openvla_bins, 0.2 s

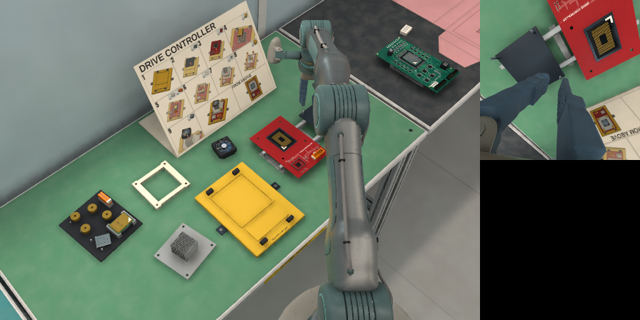R 195 -181 1611, -1 60 80, -100 -5 3, 20. Base. Camera 1273, 1 -60 -80

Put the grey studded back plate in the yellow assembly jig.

128 127 129 128 128 128 57 128 128 128
